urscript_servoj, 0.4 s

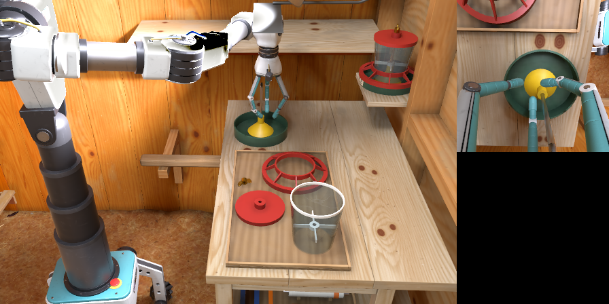R joints 80 -6 -88 57 79 -86 -80, 648 143 89, 1 0 -100, -80 59 0, 34, tips 0 -26 198, 20 11 198, -19 11 199. Torso joints 448. Base. Camera 450 -1154 840, 4 82 -57, 100 -7 -2
servoj([1.3915, -0.1042, -1.5437, 0.9957, 1.3832, -1.5048, -1.4028])
rq_move(206)
set_thumb([0.000, -0.026, 0.198])
set_index([0.020, 0.011, 0.198])
set_middle([-0.019, 0.011, 0.199])
set_torso([0.448])
set_base([0.000, 0.000, 0.0000])

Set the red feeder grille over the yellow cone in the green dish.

servoj([1.4051, 0.1154, -1.5429, 1.1235, 1.4077, -1.5008, -1.5381])
rq_move(122)
set_thumb([0.000, -0.056, 0.199])
set_index([0.046, 0.027, 0.199])
set_middle([-0.046, 0.026, 0.199])
set_torso([0.447])
set_base([0.000, 0.000, 0.0003])
